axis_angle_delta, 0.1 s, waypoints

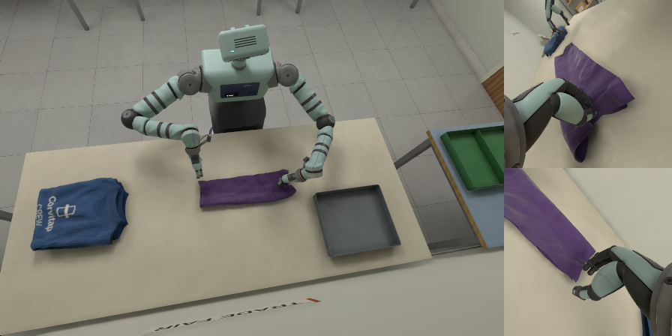R 466 -234 82, 0 0 -100, 100 0 0, 34, tips 13 16 105, 18 63 105, 4 63 105. L 558 175 13, 0 -2 -100, 0 100 -2, 1, tips 13 -35 102, 17 -48 104, 3 -49 103. Base. Camera 955 -130 1202, -39 12 -92, 15 99 6

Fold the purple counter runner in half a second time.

right position: -0.4 1.1 0.0; gripper: 3.4; thumb: -0.1 0.1 0.0; index: 0.0 0.0 0.0; middle: 0.0 0.0 0.0
left position: 0.1 0.4 2.5; rotation: -1.00 0.02 0.03 0.5; gripper: 0.0; thumb: 0.2 -1.6 -0.7; index: 0.0 1.2 -0.4; middle: 0.0 0.3 -0.1
base: 0.0 -0.1 0.0
